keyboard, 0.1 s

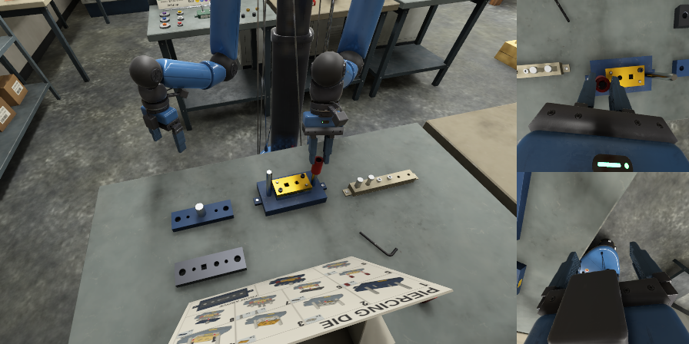R -294 529 565, -4 100 -6, -86 0 51, 94. L 152 495 453, 0 92 -39, -100 0 1, 27. Base. Camera 645, -2 77 64, 100 3 0

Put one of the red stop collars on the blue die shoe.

L> f9 x27
